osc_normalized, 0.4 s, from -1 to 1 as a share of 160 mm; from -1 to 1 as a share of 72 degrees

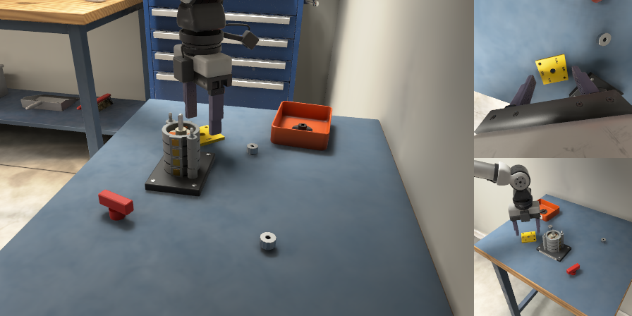R 736 -151 36, 0 0 -100, 35 -94 0, 73. Camera 627 -784 322, 23 84 -49, 97 -25 3

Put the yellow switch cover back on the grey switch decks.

[-0.002, 0.000, -0.137, 0.000, 0.000, 0.000, -0.32]
